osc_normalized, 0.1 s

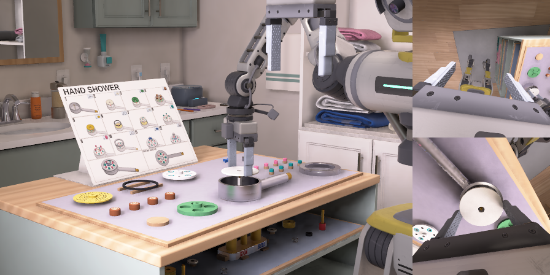R 144 -462 86, 0 0 -100, 23 97 0, 93. L 401 44 378, 0 0 -100, 0 -100 0, 110. Base. Camera 1066 803 442, -54 -83 -18, -84 54 0

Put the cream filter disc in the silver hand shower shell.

[-0.004, 0.003, -0.038, 0.000, 0.000, 0.000, -0.59, 0.000, 0.000, 0.000, 0.000, 0.000, 0.000, -1.00, 0.000, 0.000, 0.000]
